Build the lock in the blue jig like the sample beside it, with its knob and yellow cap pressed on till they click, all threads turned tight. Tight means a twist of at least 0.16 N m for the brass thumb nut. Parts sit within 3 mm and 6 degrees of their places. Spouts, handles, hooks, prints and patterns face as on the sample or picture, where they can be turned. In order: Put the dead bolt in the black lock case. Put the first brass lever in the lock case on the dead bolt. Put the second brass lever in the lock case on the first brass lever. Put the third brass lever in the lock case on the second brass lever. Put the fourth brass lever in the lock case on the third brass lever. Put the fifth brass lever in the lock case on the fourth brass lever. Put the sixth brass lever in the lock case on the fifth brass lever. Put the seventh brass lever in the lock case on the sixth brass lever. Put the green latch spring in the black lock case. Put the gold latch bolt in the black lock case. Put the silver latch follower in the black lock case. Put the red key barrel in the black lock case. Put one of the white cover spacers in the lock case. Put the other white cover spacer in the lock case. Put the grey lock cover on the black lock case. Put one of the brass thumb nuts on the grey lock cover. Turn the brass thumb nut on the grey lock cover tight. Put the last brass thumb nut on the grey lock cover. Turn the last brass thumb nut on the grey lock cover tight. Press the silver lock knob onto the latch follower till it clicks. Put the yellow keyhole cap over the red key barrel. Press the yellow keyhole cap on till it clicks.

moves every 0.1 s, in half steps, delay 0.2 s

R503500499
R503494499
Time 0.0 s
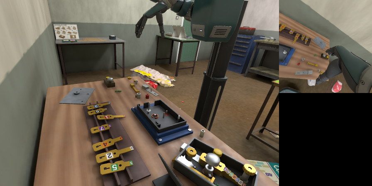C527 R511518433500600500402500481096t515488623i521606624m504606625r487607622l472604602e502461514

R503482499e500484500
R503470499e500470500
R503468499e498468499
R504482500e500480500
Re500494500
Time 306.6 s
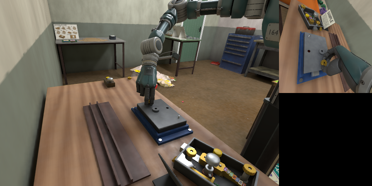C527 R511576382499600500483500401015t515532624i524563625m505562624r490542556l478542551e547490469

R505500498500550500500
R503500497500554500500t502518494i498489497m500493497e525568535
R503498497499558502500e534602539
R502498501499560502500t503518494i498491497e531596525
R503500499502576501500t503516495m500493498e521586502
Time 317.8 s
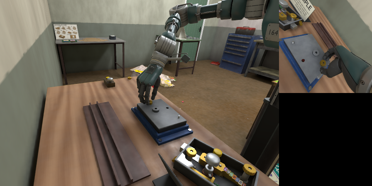C527 R511574382499600501443500418031t515523624i523570625m506570626r490541564l478540557e551496474

R501498498499442502500r500499501e492490488
R503498497500442500500
R503498497500440500500l501500501
R505500498500426500500l501499501
R505498498500410500500e481538454
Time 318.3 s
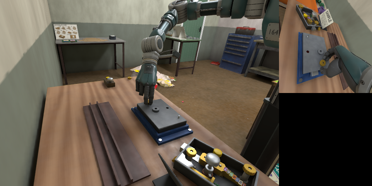C527 R510574382499600501485501401031t515523624i523570625m506570626r490540566l478540559e548491471

R504498495500396500500
R502498494500388500500e465520412
R503500497500384500500
R503498499500382500500e465504386
R504498500502380501500
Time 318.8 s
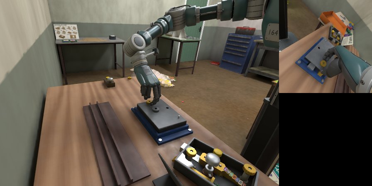C527 R511574382499600500567501425031t515523624i523570625m506570626r490540566l479539560e543500459

R503498499502380501500
R504500500504382501500e487490401
R502500501504382501500
R501502503503382503500e494480431
R502506501501382503500
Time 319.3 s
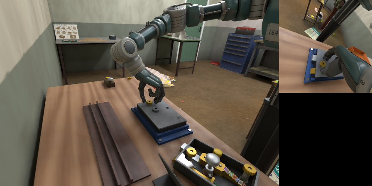C527 R511574381500600499600500507031t515523624i523570625m506570626r490540566l479539560e537500433

R502506501502410501500
R503504499502454501500
R500500500
hold
hold
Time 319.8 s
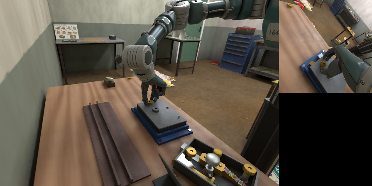C527 R511575382500600500563500578031t515523624i523570625m506570626r490540566l479539560e536497423

R503502499502498501500t500503500i500498500m500496500
Rt500505500i500496500m500494500
R503502499500498500500
Rt500504500i500496500m500494499
R503500499t500499500i500496500m500496500
